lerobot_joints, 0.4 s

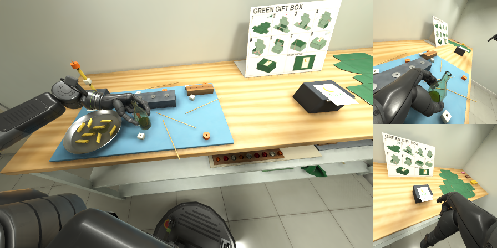R joints 139 72 -91 107 90 -90 59, 471 -349 248, 9 24 -97, 94 -34 0, 72, tips 15 -12 123, 15 105 124, 6 44 74, -10 40 66, -22 39 60. L joints 120 101 -113 114 142 -53 -2, 372 302 65, -22 -79 -57, -96 27 0, 41, tips 15 -17 124, 24 -72 125, 6 -73 125, -10 -43 56, -22 -42 51. Torso joints 182. Base. Head 20 43. Camera 150 28 397, 57 25 -79, 34 -94 -6
{"right_j1.pos": 139.3, "right_j2.pos": 72.3, "right_j3.pos": -90.7, "right_j4.pos": 106.7, "right_j5.pos": 89.6, "right_j6.pos": -89.8, "right_j7.pos": 58.9, "right_grip.pos": 75, "right_thumb_x.pos": 15.1, "right_thumb_y.pos": -12.3, "right_thumb_z.pos": 123.0, "right_index_x.pos": 15.0, "right_index_y.pos": 105.4, "right_index_z.pos": 123.7, "right_middle_x.pos": 5.8, "right_middle_y.pos": 43.8, "right_middle_z.pos": 74.1, "right_ring_x.pos": -9.8, "right_ring_y.pos": 40.1, "right_ring_z.pos": 66.1, "right_little_x.pos": -21.5, "right_little_y.pos": 38.6, "right_little_z.pos": 60.0, "left_j1.pos": 119.8, "left_j2.pos": 100.7, "left_j3.pos": -112.8, "left_j4.pos": 114.4, "left_j5.pos": 141.8, "left_j6.pos": -53.4, "left_j7.pos": -1.7, "left_grip.pos": 42, "left_thumb_x.pos": 15.1, "left_thumb_y.pos": -16.9, "left_thumb_z.pos": 124.5, "left_index_x.pos": 23.6, "left_index_y.pos": -71.9, "left_index_z.pos": 125.0, "left_middle_x.pos": 6.4, "left_middle_y.pos": -73.5, "left_middle_z.pos": 125.4, "left_ring_x.pos": -9.9, "left_ring_y.pos": -43.3, "left_ring_z.pos": 55.7, "left_little_x.pos": -22.0, "left_little_y.pos": -42.3, "left_little_z.pos": 50.8, "t1.pos": 181.7, "forward.pos": 0.0, "left.pos": 0.0, "turn_left.pos": 0.0, "pan.pos": 20.0, "tilt.pos": 43.0}

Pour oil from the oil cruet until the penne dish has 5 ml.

{"right_j1.pos": 139.3, "right_j2.pos": 72.3, "right_j3.pos": -90.7, "right_j4.pos": 106.7, "right_j5.pos": 89.6, "right_j6.pos": -89.8, "right_j7.pos": 58.9, "right_grip.pos": 75, "right_thumb_x.pos": 14.9, "right_thumb_y.pos": -12.0, "right_thumb_z.pos": 123.1, "right_index_x.pos": 14.9, "right_index_y.pos": 105.7, "right_index_z.pos": 124.2, "right_middle_x.pos": 5.9, "right_middle_y.pos": 43.8, "right_middle_z.pos": 74.0, "right_ring_x.pos": -9.9, "right_ring_y.pos": 40.0, "right_ring_z.pos": 65.8, "right_little_x.pos": -21.3, "right_little_y.pos": 38.6, "right_little_z.pos": 59.9, "left_j1.pos": 119.8, "left_j2.pos": 100.7, "left_j3.pos": -112.9, "left_j4.pos": 114.4, "left_j5.pos": 141.7, "left_j6.pos": -53.5, "left_j7.pos": -1.9, "left_grip.pos": 27, "left_thumb_x.pos": 15.5, "left_thumb_y.pos": -39.7, "left_thumb_z.pos": 119.6, "left_index_x.pos": 22.7, "left_index_y.pos": -61.0, "left_index_z.pos": 123.2, "left_middle_x.pos": 5.7, "left_middle_y.pos": -63.6, "left_middle_z.pos": 123.1, "left_ring_x.pos": -10.0, "left_ring_y.pos": -43.5, "left_ring_z.pos": 55.5, "left_little_x.pos": -21.6, "left_little_y.pos": -42.3, "left_little_z.pos": 50.8, "t1.pos": 181.6, "forward.pos": -0.2, "left.pos": -0.1, "turn_left.pos": 0.0, "pan.pos": 20.0, "tilt.pos": 43.0}
